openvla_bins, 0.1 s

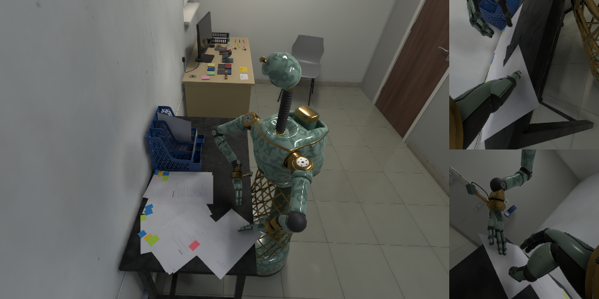R 75 265 1265, 2 100 8, -8 8 -99, 42, tips 13 15 104, 18 69 106, 3 71 105. L 155 433 1199, -10 89 45, 91 26 -32, 26, tips 46 -87 62, 23 -122 80, 4 -130 84. Camera 1102, 2 -75 -66

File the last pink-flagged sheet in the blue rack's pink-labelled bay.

139 132 122 123 117 124 145 128 123 128 128 130 128 128 128 128 136 132 124 129 124 124 73 128 128 128 128 128 128 128 128 128
